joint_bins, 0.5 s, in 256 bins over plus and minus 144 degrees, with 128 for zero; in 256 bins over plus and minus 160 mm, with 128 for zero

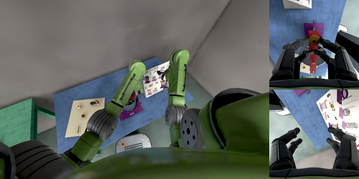R joints 20 -25 87 52 116 153 109, 446 -331 297, 0 0 -100, 97 -22 0, 76, tips 18 -46 146, 18 46 146, -18 46 146, -18 -46 147. L joints -40 -5 82 28 49 -133 104, 435 -100 276, 0 0 -100, -97 -26 0, 23, tips 19 19 147, 18 -20 147, -18 -6 142, -18 6 142. Torso joints 808. Base. Camera 99 -16 899, 50 -11 -86, -21 -98 0

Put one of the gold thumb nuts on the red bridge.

128 128 128 128 128 128 128 155 128 128 128 128 128 128 128 128 128 128 128 128 128 128 127 128 127 129 127 16 128 128 128 128 128 128 128 128 128 128 128 128 128 128 128 128
